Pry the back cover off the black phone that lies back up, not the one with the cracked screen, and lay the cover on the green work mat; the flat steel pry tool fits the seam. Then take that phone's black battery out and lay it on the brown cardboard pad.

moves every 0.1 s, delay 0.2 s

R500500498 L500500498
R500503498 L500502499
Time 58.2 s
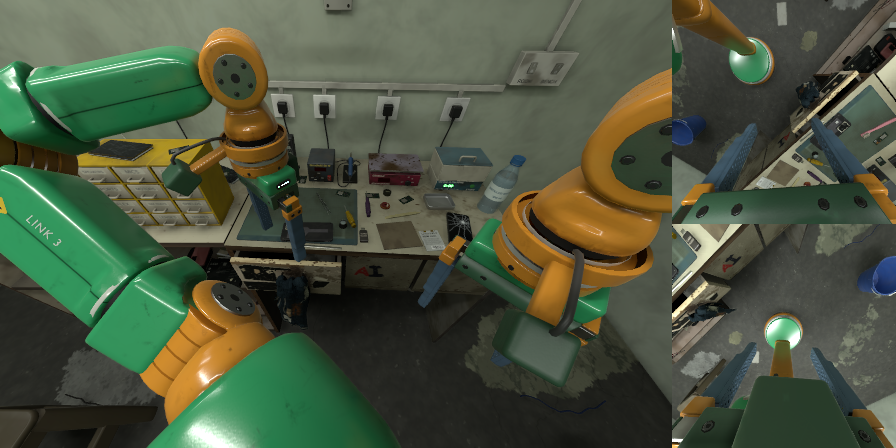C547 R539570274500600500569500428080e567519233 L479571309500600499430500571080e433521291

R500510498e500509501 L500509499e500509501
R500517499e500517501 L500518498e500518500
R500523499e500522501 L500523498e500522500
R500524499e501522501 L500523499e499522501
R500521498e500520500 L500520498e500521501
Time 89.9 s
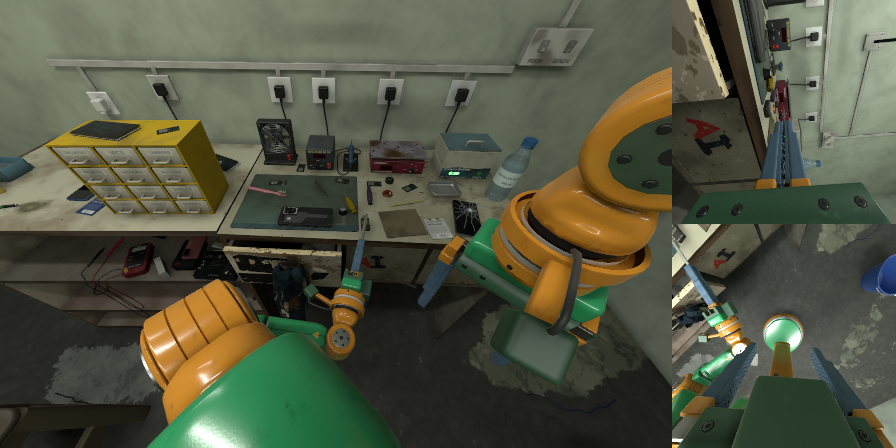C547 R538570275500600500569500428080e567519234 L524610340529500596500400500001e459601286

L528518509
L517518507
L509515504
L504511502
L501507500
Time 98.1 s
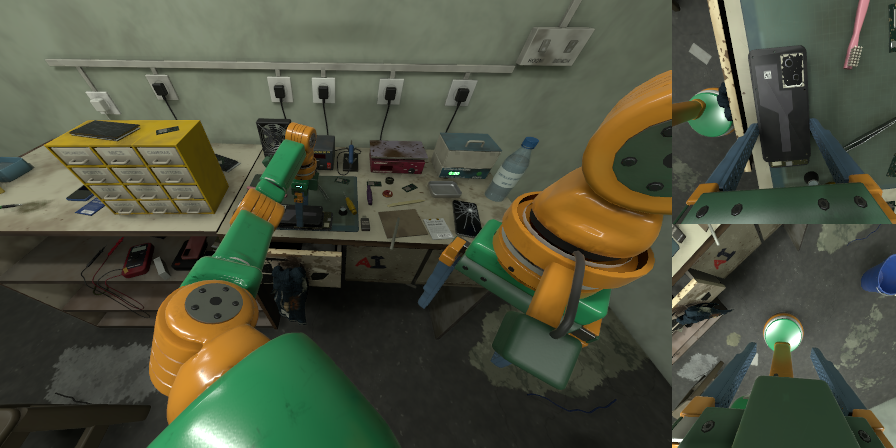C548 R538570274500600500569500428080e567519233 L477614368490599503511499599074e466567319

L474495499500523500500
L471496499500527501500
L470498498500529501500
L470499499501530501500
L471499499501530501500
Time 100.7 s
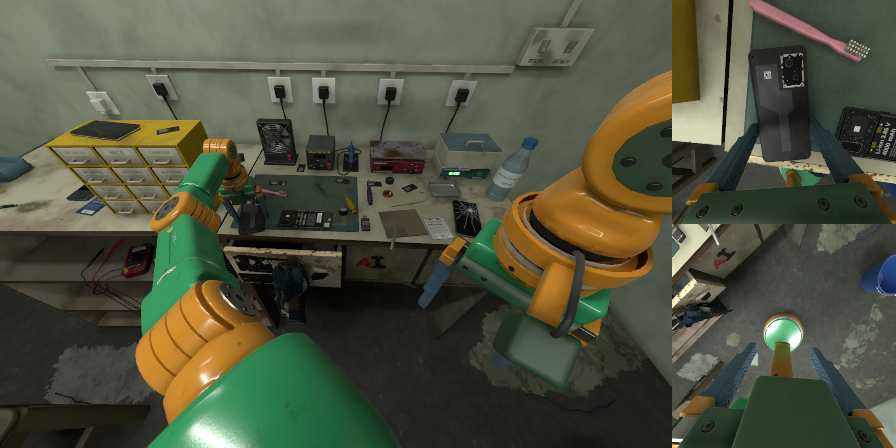C548 R539570274500600500569500428080e567519233 L439620369500599510598499518080e443562312

L500494498
L503490497501499499500
L506487496502499499500
L505490496e492491496
Le495489499
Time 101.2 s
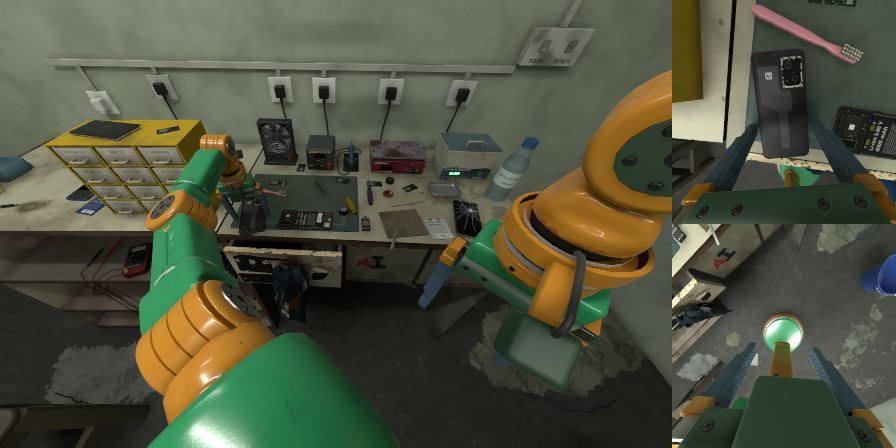C548 R539570274500600500569500428080e568519233 L440617369500599512598497519080e441560310

L500499497500500499500e497490500
Re498499502 Le499491500
Re498500501 Le500492501
hold
Re499501501 Le500496501
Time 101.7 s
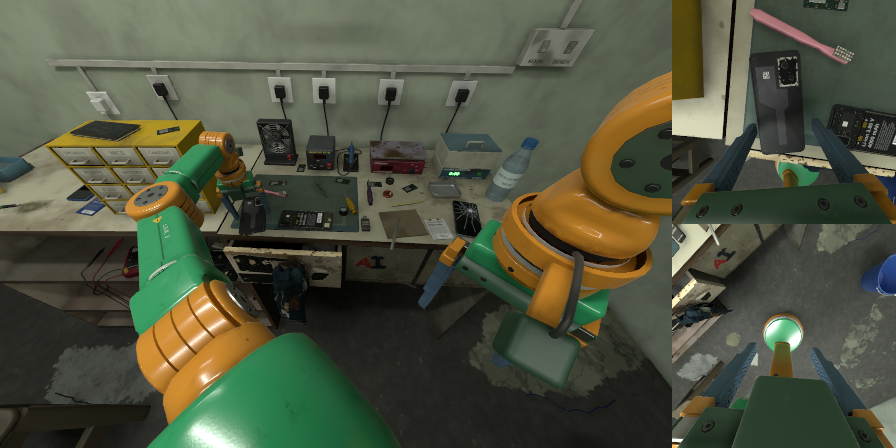C548 R539570274500600500569500428080e568519233 L441616369501599512598497519080e440555310

L504497497502500499460
L517490494505498495460e488472490
L532485487507496490460
L544485480510493486476
L552487477512491483500
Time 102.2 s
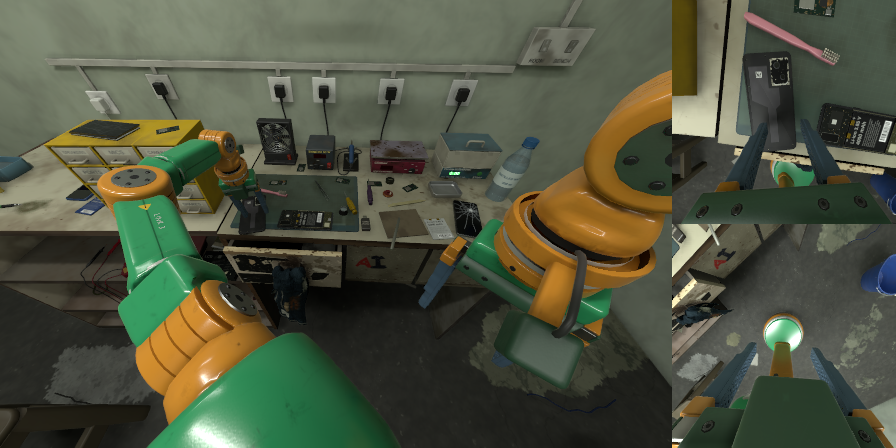C548 R539570274500600499569500428080e568519233 L448613367507598518597489522030e435543306

L556490476512490481500
L553493479511492482500
L542497484508495486500e507481496
L530500488506497490500e512484503
L526502489504498492500e511490505
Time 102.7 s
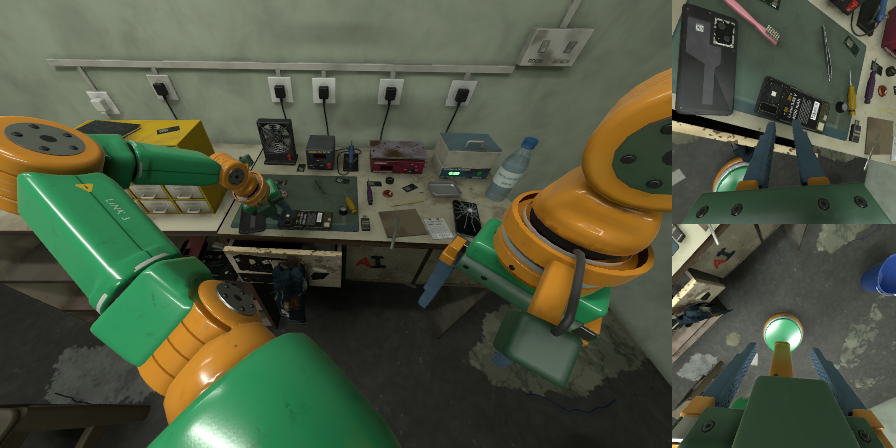C547 R539570274500600499569500428080e567519234 L472608357528587541585457532024e434526297

L526502487503498492500e499504502
L525502487504497492500e485521498
L532504485506495490500e480537500
L542505483509494488500e487545508
L552503486511492485500
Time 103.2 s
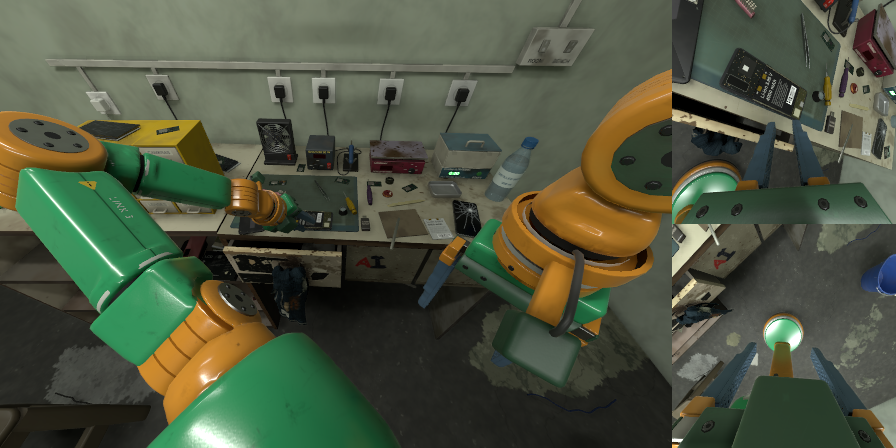C547 R539570274500600500569500428080e567519233 L486610351537578550575443533024e431532297

L557501491512491484500
L559502488513491483500
L557502478513492483500
L552502473513491483500
L548504475513490482500
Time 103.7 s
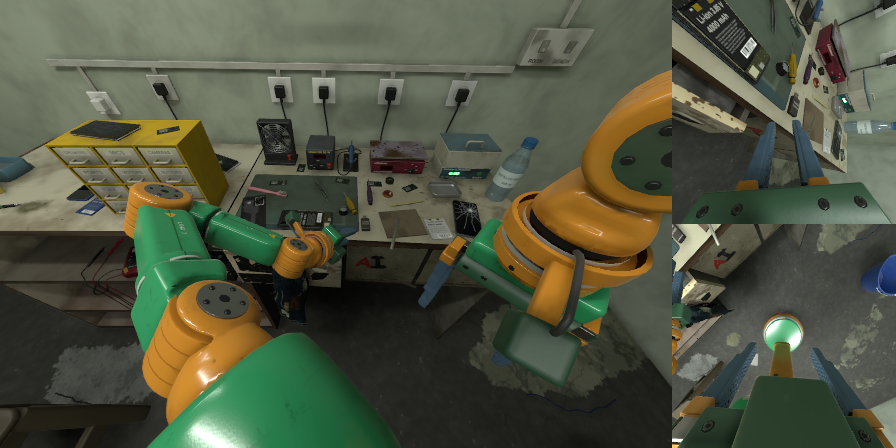C548 R539570274500600500569500428080e567519233 L516612343547552572550418527024e443561312

L540507481513490482500
L531510488513490482500
L520513494513491483500
L510515499512492484500
L502513502509493488500
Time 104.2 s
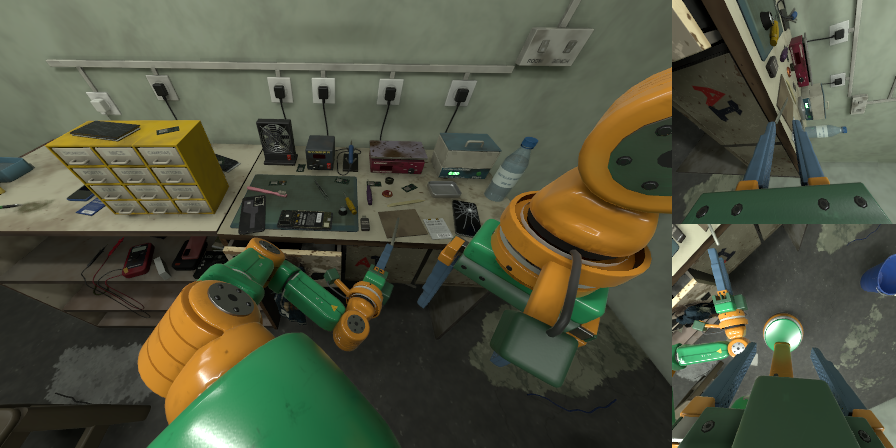C547 R538570274500600500569500428080e567519234 L536616335543516589515402510024e469590306

L499509502506496492500
L499505501503498496500
hold
hold
hold
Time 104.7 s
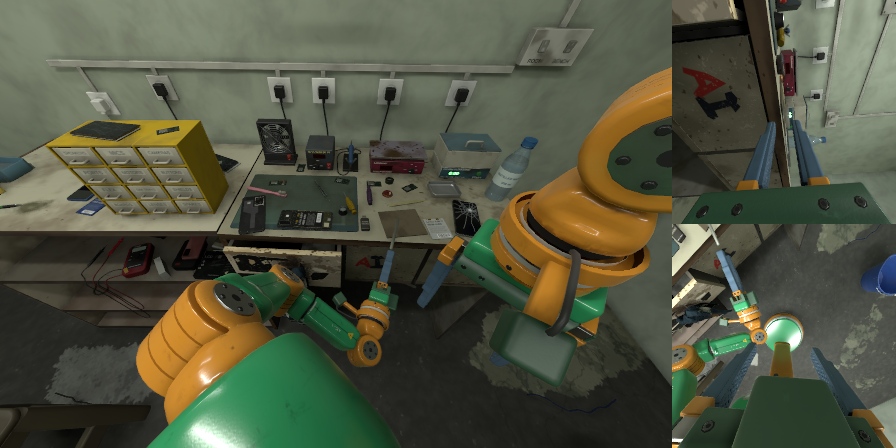C547 R538570274500600500569500428080e567519234 L537619335537500593500400500024e475595299

hold
hold
L500500500
hold
L500500500
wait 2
L501499502
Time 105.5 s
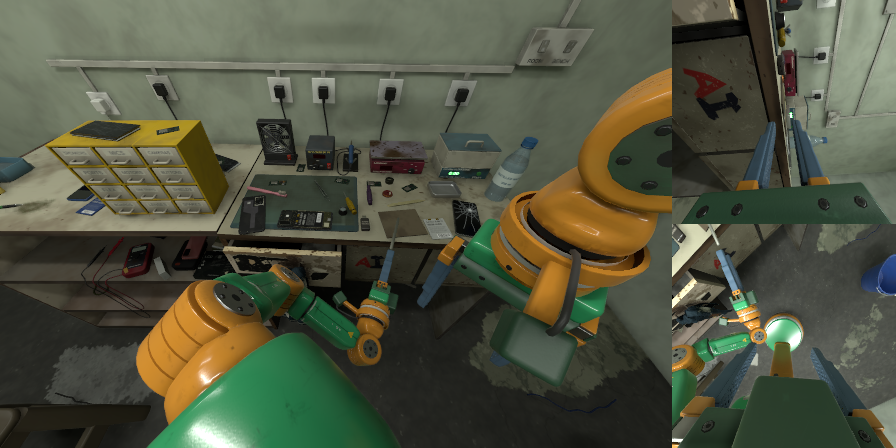C547 R538570274500600500569500428080e567519234 L537620336537501593500400501024e474595299

L502499506
L504500512
L505500515
L505499515
L505499513
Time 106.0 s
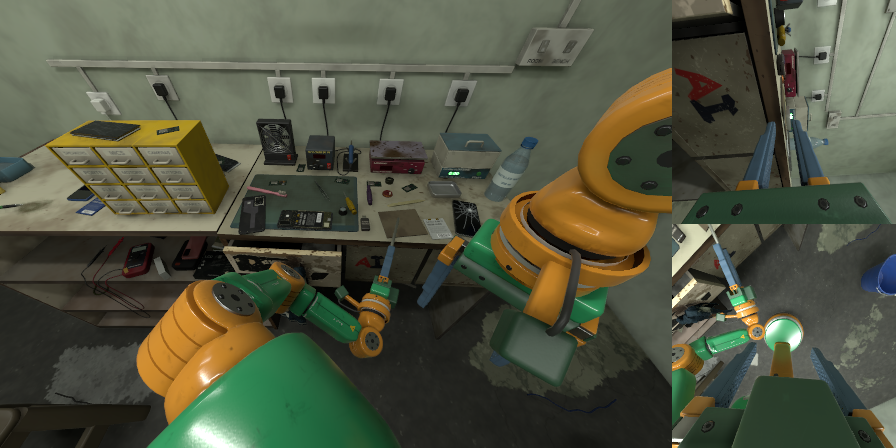C547 R538570274500600500569500428080e567519234 L539620341537500593500400500024e475594301

L504500510e506496505
L503499506
L501499502
hold
hold
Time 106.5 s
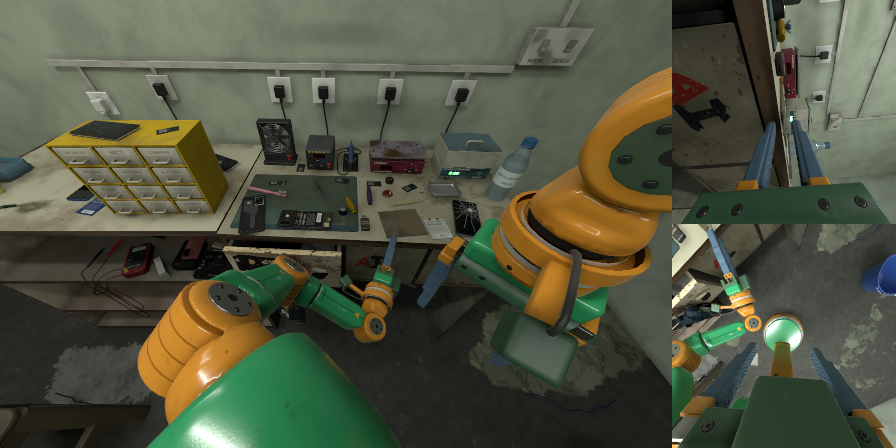C547 R538570274500600500569500428080e567519233 L541619346537500593500400500024e477592303

L500500498500500500476
hold
hold
hold
hold
hold
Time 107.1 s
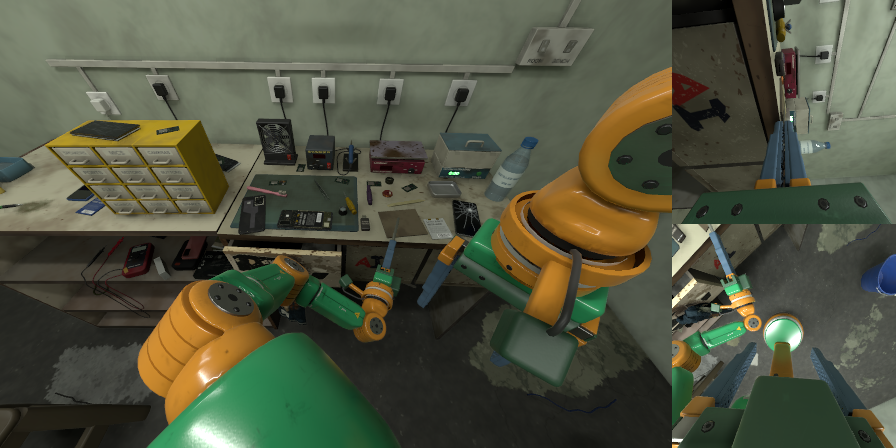C547 R538570274500600500569500428080e567519234 L541619346537500593500400500001e477592303

Le498503496
Le493509490
Le490512485
L499500499e490513482
L499500499500500500500e491513481
Le493512479
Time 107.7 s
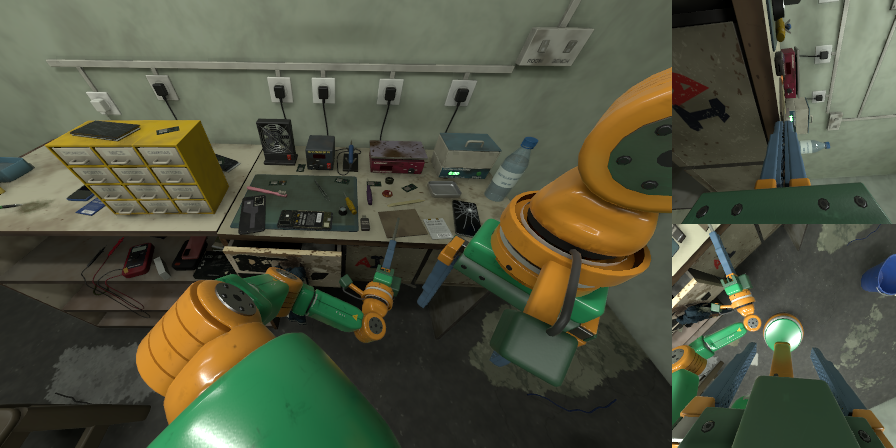C547 R538570274500600500569500428080e567519234 L541619346537500593500400500001e473597297

L499500499e495511478
Le496511477
Le498510475
L499498499500500501500e499507481
L499494498
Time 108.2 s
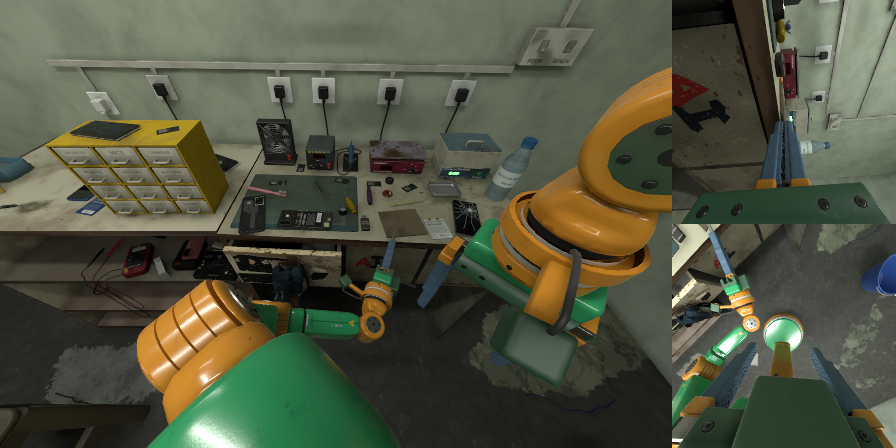C547 R538570274500600500569500428080e567519234 L541619346537500593499400500001e470603285

L497487497499498500500
L493480496498496501500
L486477495497491502500
L477477494494485504500
L469479493491480506500
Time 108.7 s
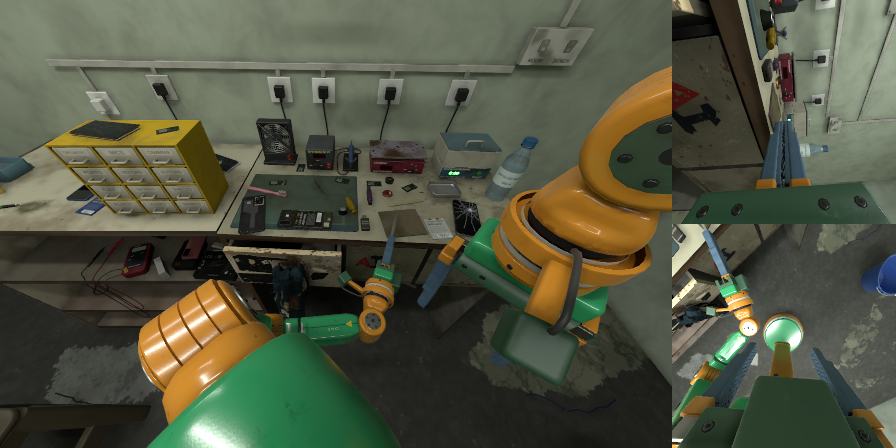C547 R538570274500600500569500428080e567519233 L538612345531504595502400504001e468604280

L463483493490476507500
L460485492489474507500
L459485491488473508500
L459486491486476508500
L459487493484480506500e527496490
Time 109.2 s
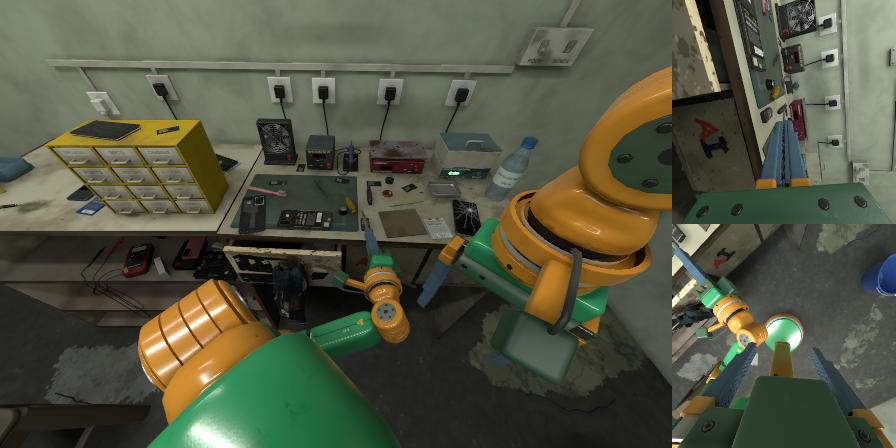C547 R538570274500600500569500428080e567519234 L518602342488526596509404527001e479605273

L456490496481487504500e525495488
L454493499478493502500e521494498
L456495502477498500500e520493512
L462496503478501498500e523489520
L471497502482502498500e522487520
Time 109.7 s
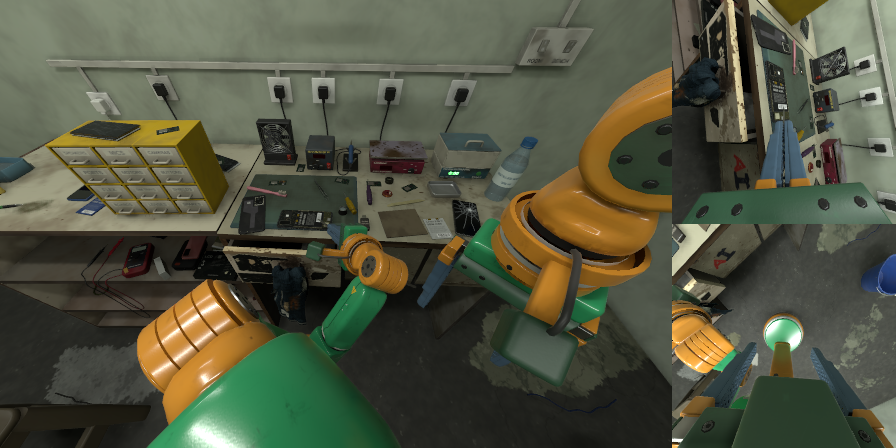C547 R538570274500600500569500428080e567519234 L495598341469558575507422563001e490603272

L481498500488502499500e516489516
L491499499494501500500e508494509
L497499499
hold
hold
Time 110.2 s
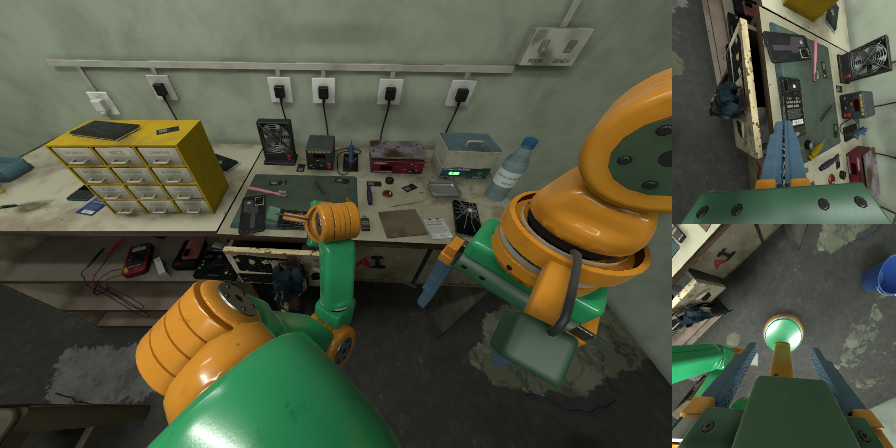C547 R538570274500600500569500428080e567519233 L486598342473573563509436577001e497598279

hold
L502500499
L505500500
L505502502
L504503502
